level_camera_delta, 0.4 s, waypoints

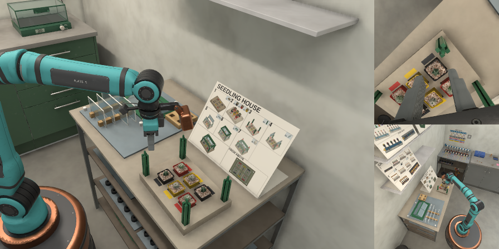R -98 663 777, 0 100 -1, -15 1 99, 34. Base. Camera 865, 2 60 80, 100 -4 0

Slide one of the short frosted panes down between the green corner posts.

R407502645501544500500 B500500500
